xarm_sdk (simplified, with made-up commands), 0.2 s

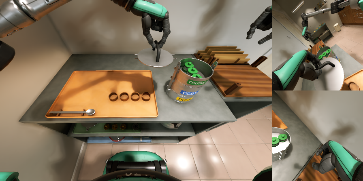R 524 -453 1098, -1 0 -100, 97 26 -1, 15, tips 15 26 125, 15 68 126, 6 43 74, -10 40 66, -22 39 60. L 497 -77 1088, 0 -25 -97, 1 97 -25, 7, tips 15 -36 124, 24 -58 125, 7 -57 125, -10 -43 56, -22 -42 51. Base. Head 0 42. Camera 157 0 1244, 62 0 -79, 0 -100 0
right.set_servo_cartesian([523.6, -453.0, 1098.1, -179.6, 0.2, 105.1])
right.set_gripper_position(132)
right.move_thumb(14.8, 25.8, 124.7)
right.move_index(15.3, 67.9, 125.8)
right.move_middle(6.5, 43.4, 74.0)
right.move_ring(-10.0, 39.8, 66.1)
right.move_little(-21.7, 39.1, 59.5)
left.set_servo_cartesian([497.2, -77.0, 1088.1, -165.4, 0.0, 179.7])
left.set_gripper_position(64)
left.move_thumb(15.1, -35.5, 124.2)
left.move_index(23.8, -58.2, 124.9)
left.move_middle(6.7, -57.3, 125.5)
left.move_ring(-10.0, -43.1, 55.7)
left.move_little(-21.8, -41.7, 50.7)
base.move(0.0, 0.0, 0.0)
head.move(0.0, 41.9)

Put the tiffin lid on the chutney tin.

right.set_servo_cartesian([523.7, -453.1, 1097.8, -179.6, 0.1, 105.1])
right.set_gripper_position(128)
right.move_thumb(14.7, 26.5, 124.2)
right.move_index(15.2, 67.7, 125.8)
right.move_middle(6.4, 43.5, 74.1)
right.move_ring(-10.2, 40.2, 65.8)
right.move_little(-21.2, 39.2, 59.1)
left.set_servo_cartesian([502.5, -129.2, 1108.7, -165.1, 0.3, 179.8])
left.set_gripper_position(0)
left.move_thumb(15.4, -49.5, 119.3)
left.move_index(22.7, -52.2, 122.6)
left.move_middle(6.0, -49.7, 122.2)
left.move_ring(-10.1, -43.4, 55.6)
left.move_little(-21.0, -40.9, 51.2)
base.move(0.1, 0.0, 0.0)
